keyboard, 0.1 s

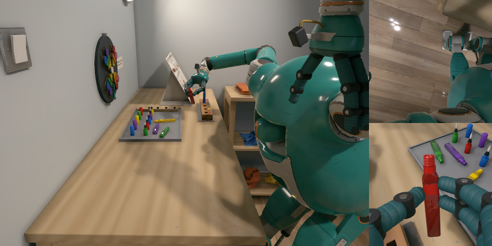R 36 307 1230, -38 48 -79, -90 1 44, 12, tips 0 -14 145, 12 15 146, -12 15 146. L 237 132 433, 0 100 0, -25 0 97, 126, tips 0 75 145, 12 -74 147, -12 -74 147. Base. Camera 441, 0 35 94, 100 0 0

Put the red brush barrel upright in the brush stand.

R> d7 r2 s1 k3 e5 j2 x12
